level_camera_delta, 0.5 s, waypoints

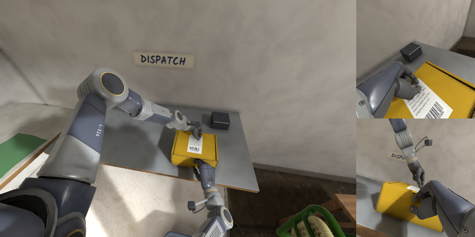R 85 612 322, -34 60 73, 18 -72 67, 3, tips 16 34 124, 16 60 126, 6 43 74, -10 40 66, -21 39 60. L 119 567 467, 30 94 -16, -57 4 -82, 0, tips 16 -38 124, 16 -58 125, 6 -44 74, -10 -40 66, -22 -39 59. Base. Head 10 42. Camera 686, 0 67 74, 100 0 0

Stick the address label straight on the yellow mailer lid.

R500500500500500500499t500500500i500499500m500500500r500500499l500500500 L496504475499500500500t500496499i501507498m500500498r500500498l501500498 B500500500
